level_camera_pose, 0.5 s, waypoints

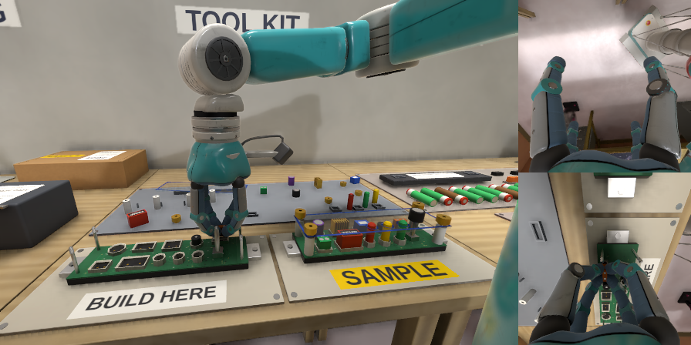R -54 167 279, -1 100 0, -61 0 -79, 6, tips 0 -9 122, 10 0 122, 0 10 122, -10 0 122. L -446 -90 -215, 0 100 0, 70 0 72, 126, tips 0 73 123, 73 0 123, 0 -73 123, -73 0 123. Base. Head -46 17. Camera 1058, 0 29 96, 100 0 0
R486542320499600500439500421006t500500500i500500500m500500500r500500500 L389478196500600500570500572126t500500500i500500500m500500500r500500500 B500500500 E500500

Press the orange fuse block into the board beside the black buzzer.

R487543320499600500439500421000t500518487i473500480m500473480r527500480 E502500
